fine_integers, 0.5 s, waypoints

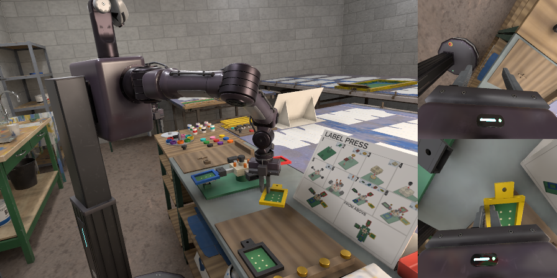R 387 -411 78, 1 1 -100, 42 -91 0, 11. L 356 287 212, 0 0 -100, 100 5 0, 70. Base. Camera -350 -961 575, 63 72 -29, 73 -67 -9
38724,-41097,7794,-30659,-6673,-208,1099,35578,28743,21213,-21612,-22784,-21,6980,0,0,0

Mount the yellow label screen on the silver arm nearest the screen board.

38807,-35965,8137,-26582,-16481,-315,0,35603,28789,21194,-21621,-22795,-12,7035,3,-5,3
